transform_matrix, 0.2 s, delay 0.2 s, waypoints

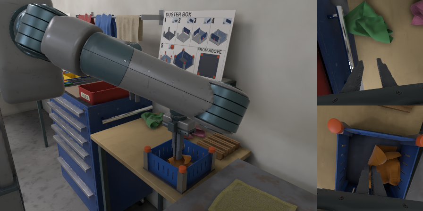R 486 -239 911, 0 0 -100, 17 -99 0, 6. L 544 210 1012, 0 0 -100, 13 -99 0, 38. Base. Camera -32 -847 1428, 54 77 -36, 82 -57 1
right matrix: 0.986 0.166 -0.001 0.486 0.166 -0.986 -0.004 -0.239 -0.001 0.004 -1.000 0.911; gripper: 0.006
left matrix: 0.992 0.126 0.001 0.544 0.126 -0.992 0.003 0.210 0.002 -0.003 -1.000 1.012; gripper: 0.038
base: 0.000 0.000 0.000

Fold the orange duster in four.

right matrix: 0.986 0.165 -0.001 0.483 0.165 -0.986 -0.006 -0.222 -0.002 0.006 -1.000 0.899; gripper: 0.005
left matrix: 0.992 0.126 0.000 0.544 0.126 -0.992 -0.002 0.210 0.000 0.002 -1.000 1.012
